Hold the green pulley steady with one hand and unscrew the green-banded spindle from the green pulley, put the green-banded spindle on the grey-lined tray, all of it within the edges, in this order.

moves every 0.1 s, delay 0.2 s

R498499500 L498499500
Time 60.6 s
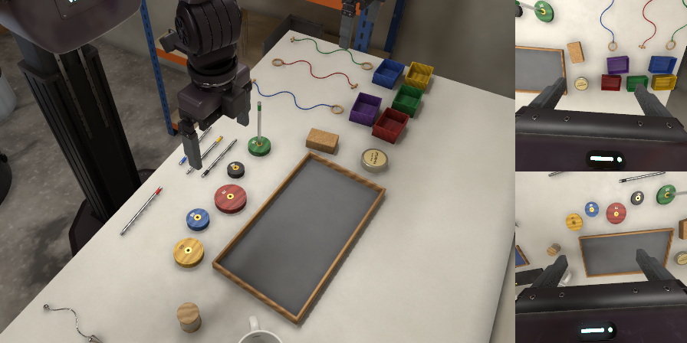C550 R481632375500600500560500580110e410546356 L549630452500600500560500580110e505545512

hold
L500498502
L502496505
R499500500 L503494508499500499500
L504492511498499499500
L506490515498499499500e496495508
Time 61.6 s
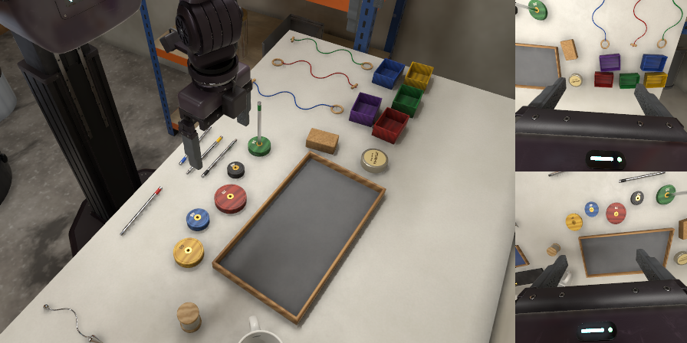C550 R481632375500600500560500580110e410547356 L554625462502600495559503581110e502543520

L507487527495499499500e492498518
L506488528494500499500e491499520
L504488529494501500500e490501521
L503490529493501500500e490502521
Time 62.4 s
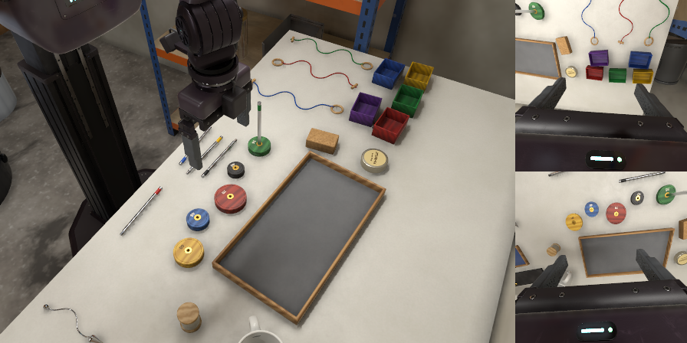C550 R481632375500600500560500580110e410547356 L559616486502596473561520577110e491545543

L493503515487505500500e491517522
L490506509486506500500e492520520
L488508504486508500500e494524518
L488510498485509499500e496526515
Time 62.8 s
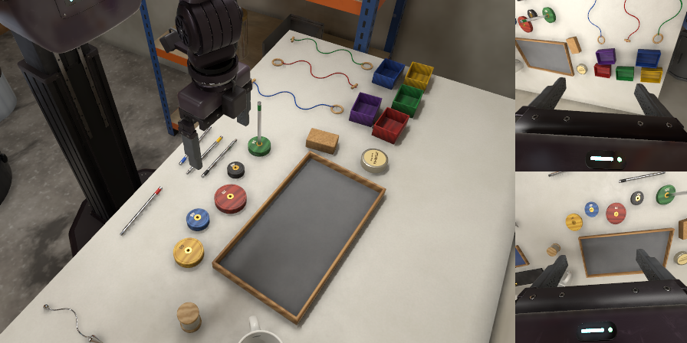C550 R481632375500600500560500580110e410547356 L557618493499589454567535566110e486553555

L487511492484510499500e498527512
L485513487484512499500e501529509
L484515483484512498500
L483518479485513497500e504529504
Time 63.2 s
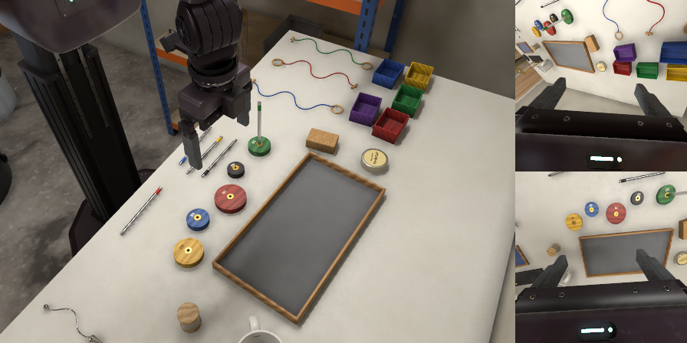C550 R481632375500600500560500580110e410547356 L552623490491575435576548544110e485566561

L481521477486514497500e508530498
L479523475487514497500e510530495
L479523473489514496500
L478522471490515496500
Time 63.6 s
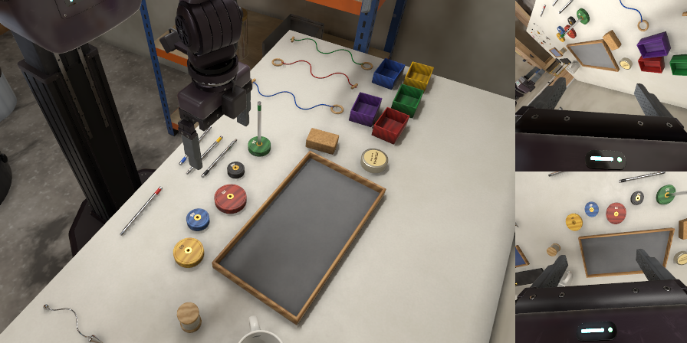C550 R481632375500600500560500580110e410547356 L546631481480561424584551519110e486575561

L477521471491515496500e515525485
L478518470491516495500e517518482
L478515470491516494500e517513481
R498499500 L478513471492516494500e518511479
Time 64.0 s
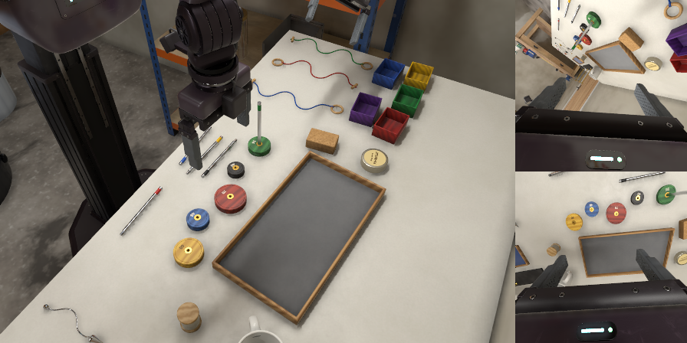C550 R481632375500600500560500580110e410547356 L537641468465551421588546491110e491586557

L477512473493516493500e517509478
L479510475494515492500e516504479
L480509478495515493500e516501477
L482506481495515493500e516498477
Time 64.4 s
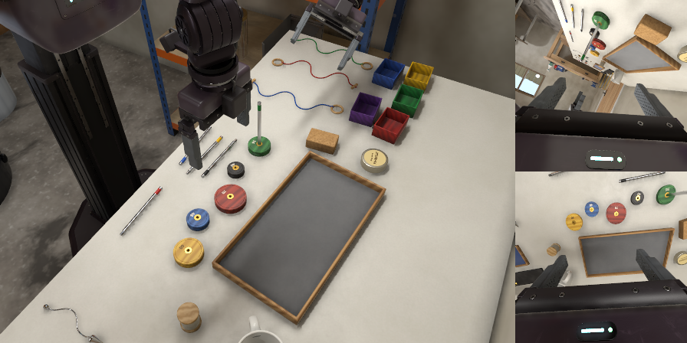C550 R481632375500600500560500580110e410546356 L527648454449546427586532461110e500590547

L484506484495514492500e514495479
L486505487496513492500e513493480
L488504490497513492500e512492479
L490503493498512492500e512492481
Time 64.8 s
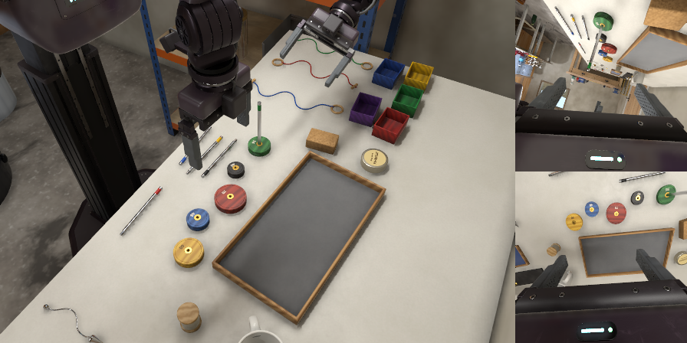C550 R481632375500600500560500580110e410547356 L521651447440547435579521442110e504589541

L492503495498511493500e509491481
L494502496498510493500e509490483
L496502498499509493500e507489484
L497501500500508494500e506490485
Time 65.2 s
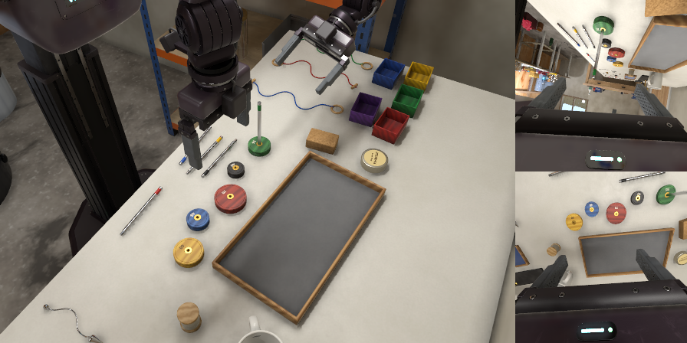C550 R481632375500600500560500580110e410547356 L518653444434552446567508427110e509584532

L498500500499507495500
L498500501499506495500
L499500501500505496500e504491489
L499500501500504497500
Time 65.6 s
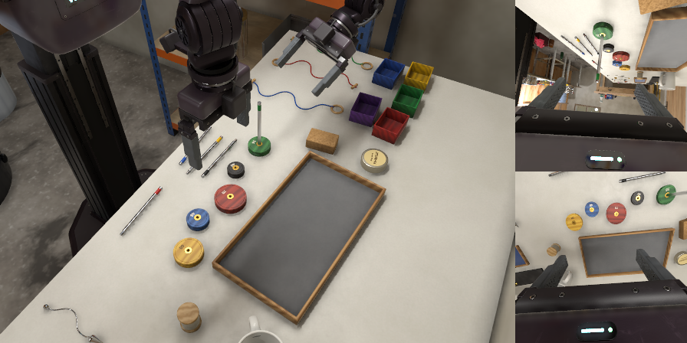C550 R481632375500600500560500580110e410547356 L517654444433557452559502419110e511581528

L499499501500503497500
L499499501
hold
hold
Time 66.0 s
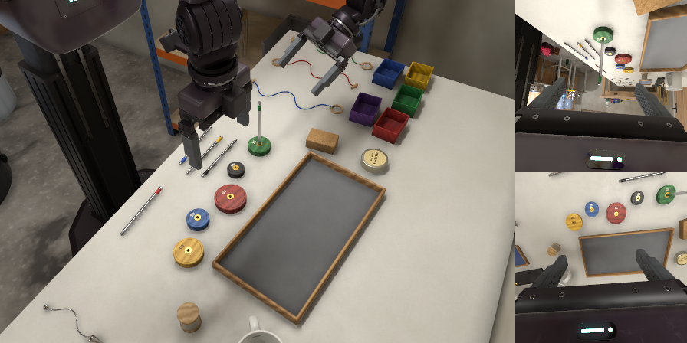C550 R481632375500600500560500580110e410547356 L518654445434560455556500417110e511578526

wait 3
L497498500
hold
L497499500
hold
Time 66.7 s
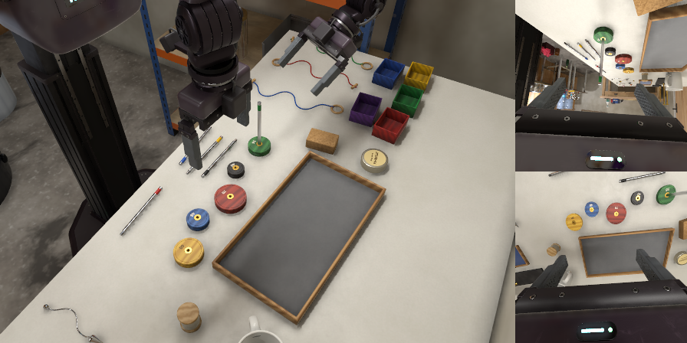C550 R481632375500600500560500580110e410547356 L517654445433560455556500417110e511578527

hold
R498502505499498498497e501496503 L499501499
R498506512498494496500e500493504 L498504499500501500497
R497512522497490494489e501497503 L497507499
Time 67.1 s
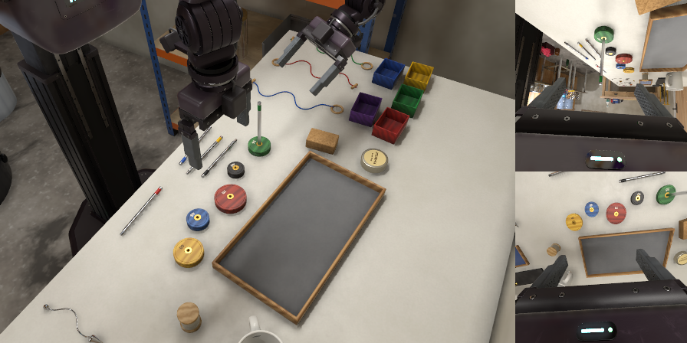C550 R481632375500600500559500581110e410546357 L517654445434560455556500417110e511578527

R497518532496485492481 L496510499500500500493
R498523540495481489500 L495514498
R499526545494478487488 L495517497500500499495
R501528547495477485500e515509504 L494520497
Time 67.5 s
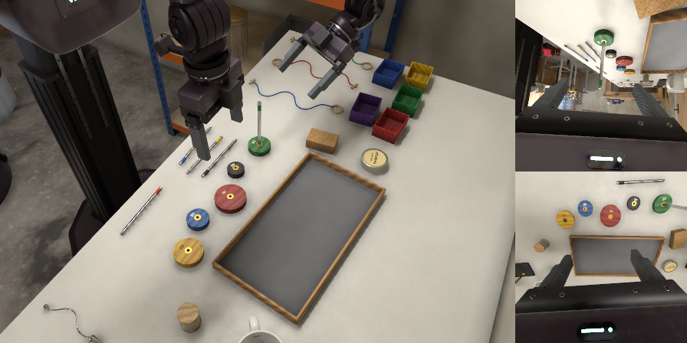C550 R481637384509600496546500589088e410545357 L517657444433560456555500417103e512579525

R502529547497476484488e516512504 L493522497500500500496
R503530547499474484500e517518503 L493521496
R505530545500474484490e517523502 L494519496500499500497
R505528541502476485500e514525500 L495515496
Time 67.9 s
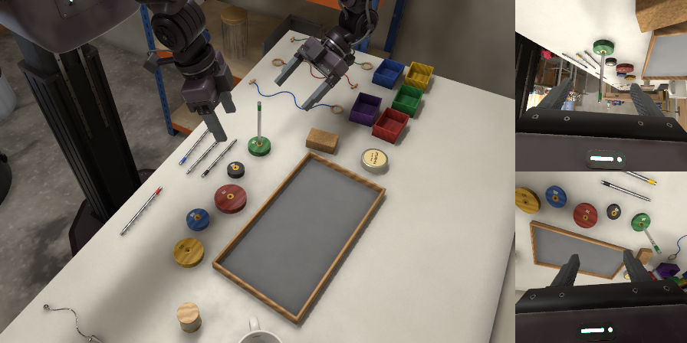C550 R482650405532595496513500599064e416549359 L515666443433560456555500416094e512583523

R505524534503480487496 L495511498500500499500
R503517523502485490500 L496507499
R502511514501491493500 L497504499
R501505506501496496500
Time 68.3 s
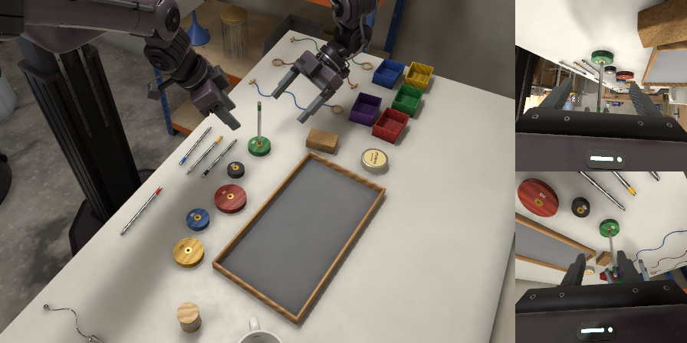C550 R484664425552584514474500597049e423561359 L513674442433560456555500417091e513587521

L498500500
L498499500
hold
hold
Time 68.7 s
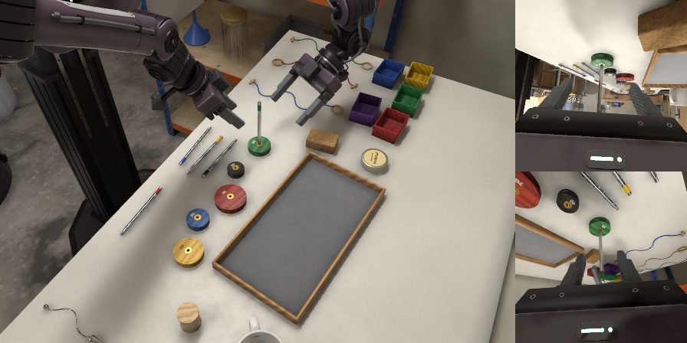C550 R485666428555582518468500595049e423563358 L512675441433560456555500417091e513588521

hold
R498499500
R497499500
hold
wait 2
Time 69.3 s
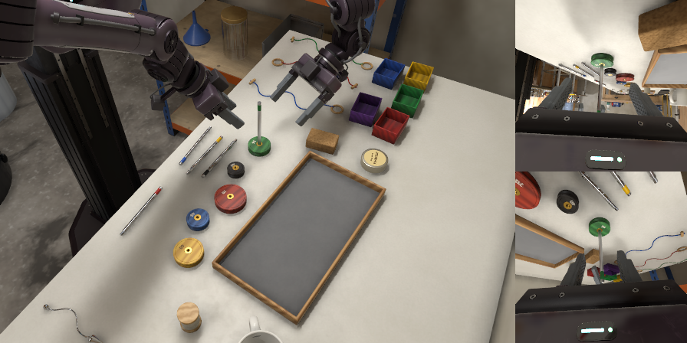C550 R485666428555582518469500595049e423563358 L512675441433560456555500417091e513588521

R501502501500504500500 L495502498500500500497
R504506503500510500494 L491506495500500500494
R507511507500518501500 L486512491
R510514509500525501490e528536523 L482517488500500500490
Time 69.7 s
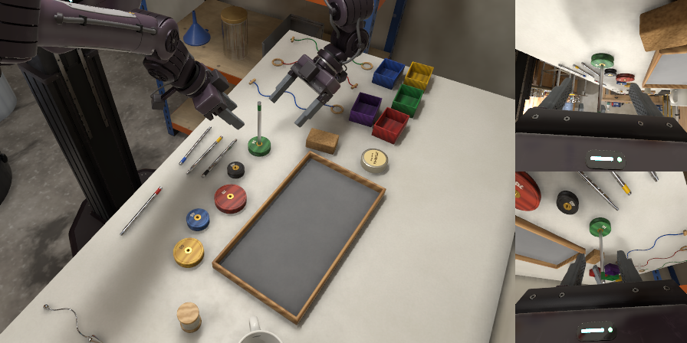C550 R486667428556582514476500597049e426565360 L511676440433560456555500417091e512589521

R511516509500529500500e526555523 L479520486
R510515507500528499500e518562525 L479519486
R505509504500518499500e505555513 L486511491
R500502501e492544499
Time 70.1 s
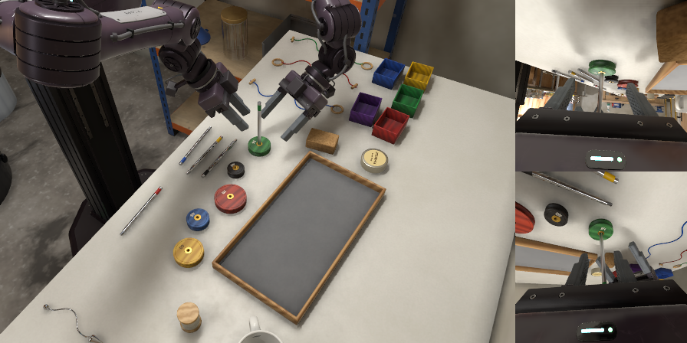C550 R490673432556582494511500599039e434579368 L504684435433560456555500416081e512593519

Re485541494 L498499500
Re483541496
Re483538499
Re483536502
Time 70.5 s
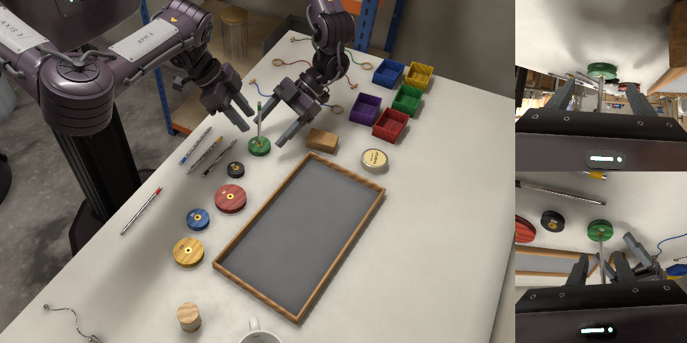C550 R491675432556582488521499598039e431605369 L501686434433560456555500417081e512595518

Re482535505
Re481534507
Re480533509
Re480531511
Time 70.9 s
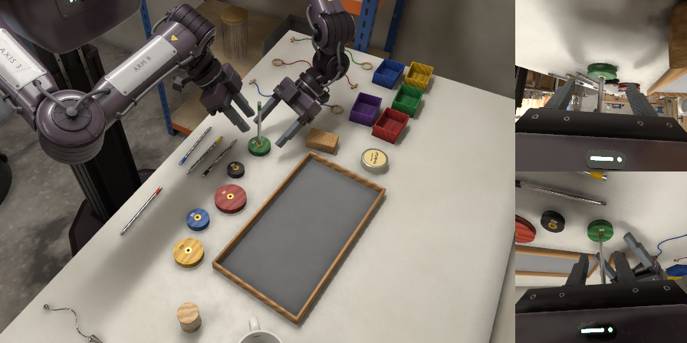C550 R492675432556582488521500598039e423621371 L501686434433560456555500417081e512595518

Re481528513
Re481525513
Re481522513
Re481518511
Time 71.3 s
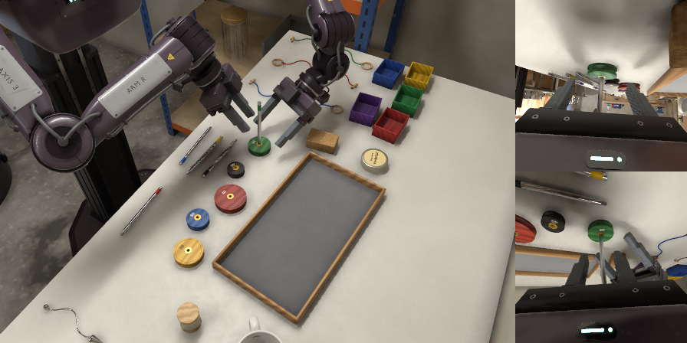C550 R492675432556582488521500598039e414635377 L501686434433560456555500417081e512595518

R501501500500506499495e484517516 L495502497500500500497
R506508501500519500500 L489509493
R509513501500528500490 L486513491
R509513500499531499500 L489511493
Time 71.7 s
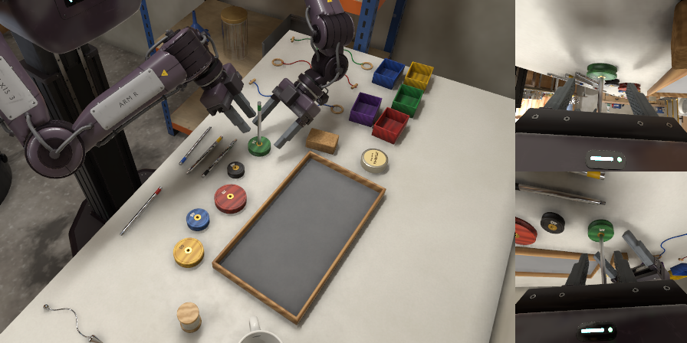C550 R493677432553583481534500594039e407644387 L499688433433560456555500417081e512597517

R507511498499531499486 L492508495
R505508497500529499500 L493504496
R502506498500524499500 L495502498
R501503499500517499500
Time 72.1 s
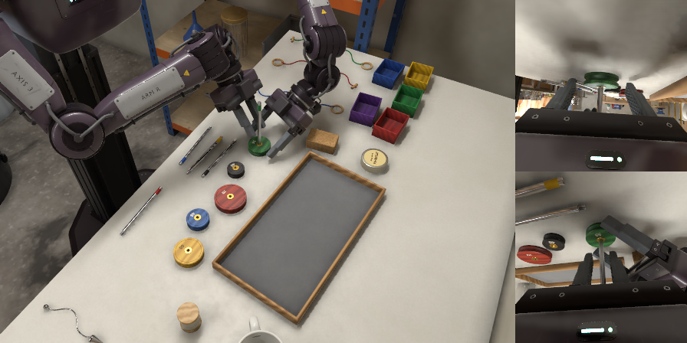C550 R497682431539582458573500568025e413644398 L496692430433560456555500417078e512600515

R500501499500510499500 L498500500500500499460
L499499500500500500460e501497496
R499499500500501500500 L499499500500500500460
hold
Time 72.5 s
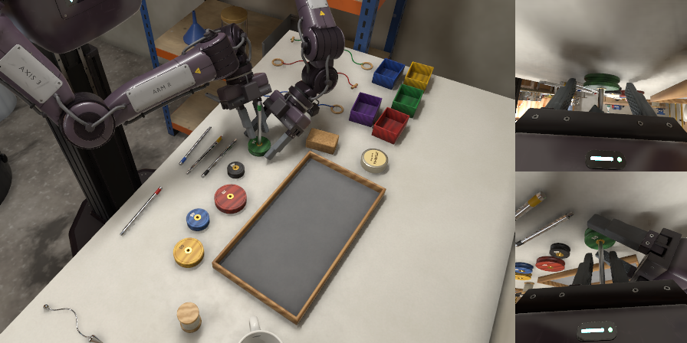C550 R497684431531582452584500555025e415643402 L495692430433560456555500417078e512600515

L498500500501500500460
L499499500500500500460
L499499500500500500490
L499499500500500500490
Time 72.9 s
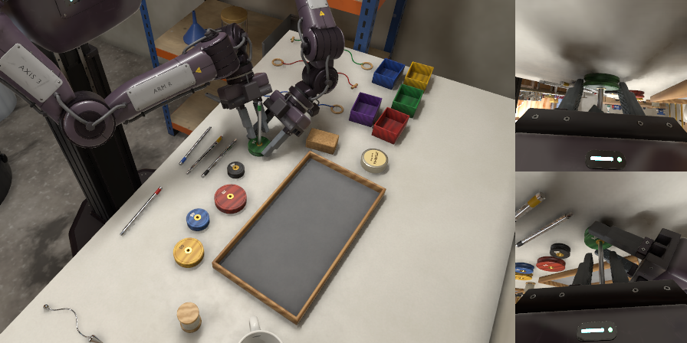C550 R497683431531582452584500554025e415643402 L496692430433560456555500416054e512599514

L498499500500500500490
hold
hold
L499499500
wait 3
R498499499500500500474
hold
R499499500
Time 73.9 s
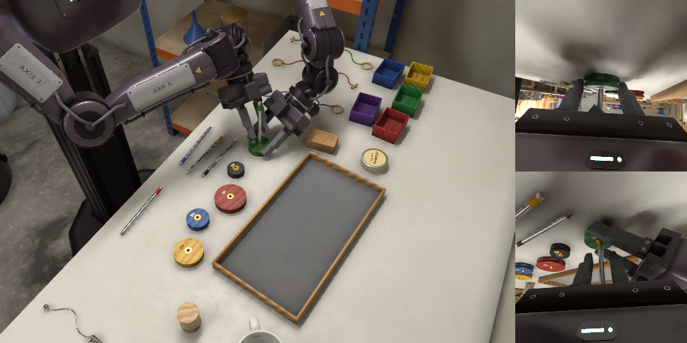C550 R497683431531582452584500554025e415643402 L496692430433560456555500416054e512599514

hold
hold
hold
hold
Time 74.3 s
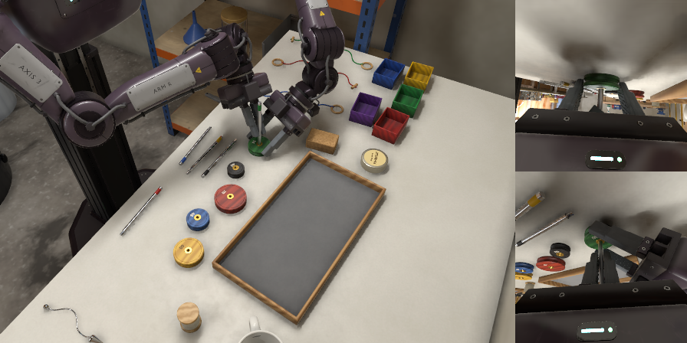C550 R497683431531582452584500554007e415643402 L496692430433560456555500416054e512599514

hold
R498499500500495499500
R499499500500484499500
R499499500500472500500
R500499499500461500500
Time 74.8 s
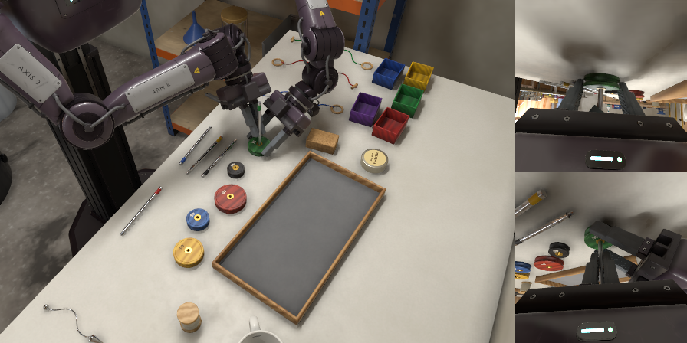C550 R497683431537582456577500564007e414643399 L496692430433560456555500417054e512599514

R500499500500454500500
R499499500500453500500e505456431
R499499500500452500500
R499500500500452500500
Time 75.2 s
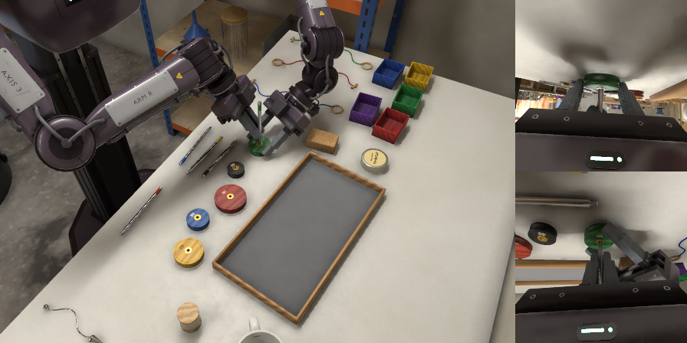C550 R498683431556582488522499598007e413632373 L496692430433560455556500417054e512599515

R499500500500452500500
R499500501499452500500
R499500500499453500500
R500500500500453499500e518476499
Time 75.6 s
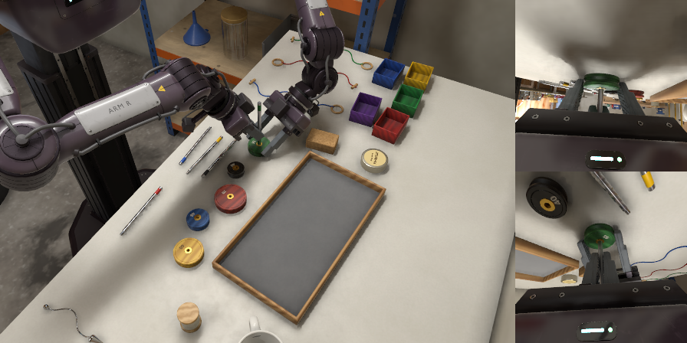C550 R497683431549582529449499586007e411616356 L495692430433560456555500417054e512599514

R499500500500453499500
R499500500499452499500
R499500501499452500500
R499501501499453500500
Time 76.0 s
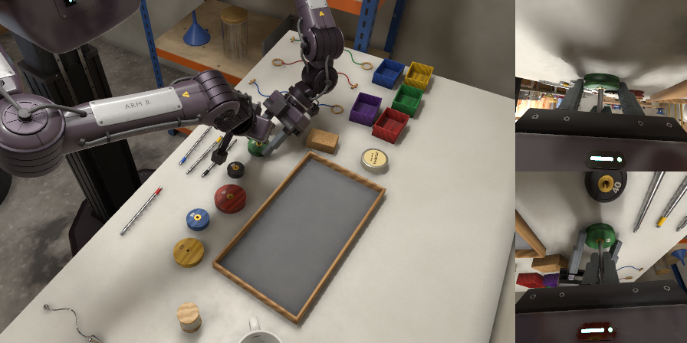C550 R497683431516581556404500529007e422605359 L495692430433560456555500417054e512599514

R499501501499457499500
R499501500499466499500
R499500500499477499513
R499499499499488499500
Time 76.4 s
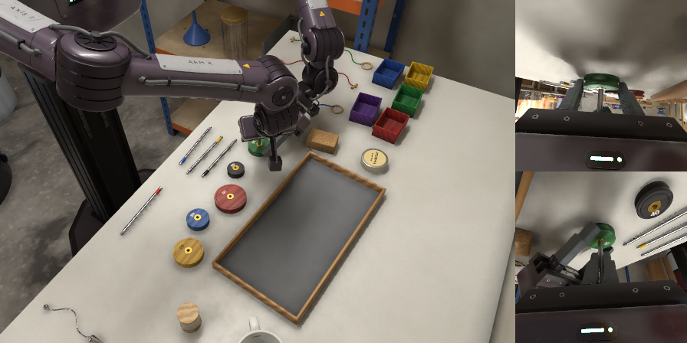C550 R497683431479581554406499466007e442593383 L496692430433560456555500416054e512599514

R499499499500495499500
hold
hold
hold
